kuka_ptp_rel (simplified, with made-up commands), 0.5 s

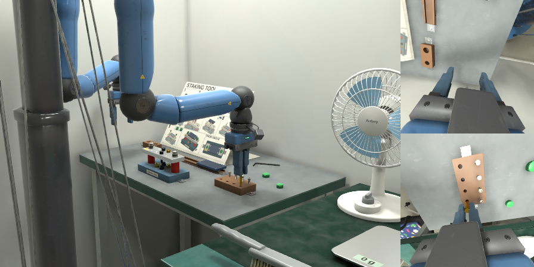R joints 15 -9 103 0 -95 -105, 373 -294 75, 1 0 -100, 100 0 1, 12. L joints 24 -14 120 0 -106 -114, 324 321 142, 0 0 -100, -100 0 0, 63. Torso joints 808. Base. Camera -602 -1268 511, 62 75 -23, 77 -64 0

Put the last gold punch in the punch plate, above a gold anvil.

R: PTP_REL {A1 -14.51, A2 -4.24, A3 12.10, A4 -0.02, A5 -8.11, A6 14.55}
R: GRIP(0.3)
L: PTP_REL {A1 -0.08, A2 0.03, A3 -0.03, A4 -0.02, A5 -0.01, A6 0.07}
